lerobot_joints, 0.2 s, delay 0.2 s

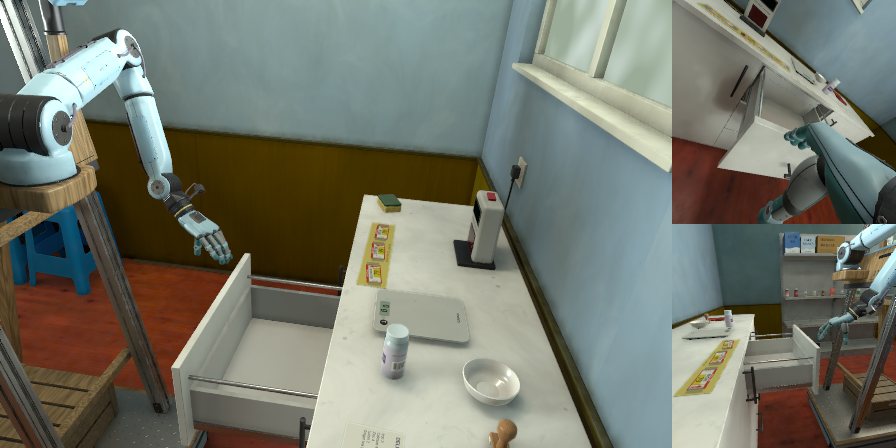R joints -99 72 -22 127 -92 23 -156, 427 244 220, 16 -6 -98, 93 -33 17, 96, tips 15 -12 123, 21 106 124, 4 107 126, -12 106 122, -28 104 102. Torso joints 783. Camera 913 -879 925, -10 89 -44, 99 14 6
{"j1.pos": -98.6, "j2.pos": 72.1, "j3.pos": -22.3, "j4.pos": 127.0, "j5.pos": -92.5, "j6.pos": 23.0, "j7.pos": -155.8, "grip.pos": 100, "thumb_x.pos": 14.7, "thumb_y.pos": -11.6, "thumb_z.pos": 122.8, "index_x.pos": 21.1, "index_y.pos": 105.9, "index_z.pos": 124.2, "middle_x.pos": 3.6, "middle_y.pos": 106.6, "middle_z.pos": 125.6, "ring_x.pos": -12.5, "ring_y.pos": 106.4, "ring_z.pos": 122.0, "little_x.pos": -28.4, "little_y.pos": 104.4, "little_z.pos": 102.2, "t1.pos": 783.1}

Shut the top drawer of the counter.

{"j1.pos": -97.5, "j2.pos": 82.1, "j3.pos": -19.0, "j4.pos": 118.8, "j5.pos": -91.9, "j6.pos": 24.3, "j7.pos": -152.3, "grip.pos": 100, "thumb_x.pos": 14.8, "thumb_y.pos": -11.8, "thumb_z.pos": 122.7, "index_x.pos": 21.1, "index_y.pos": 105.9, "index_z.pos": 123.8, "middle_x.pos": 3.7, "middle_y.pos": 106.6, "middle_z.pos": 125.7, "ring_x.pos": -12.4, "ring_y.pos": 106.4, "ring_z.pos": 122.1, "little_x.pos": -28.4, "little_y.pos": 104.6, "little_z.pos": 102.3, "t1.pos": 783.1}
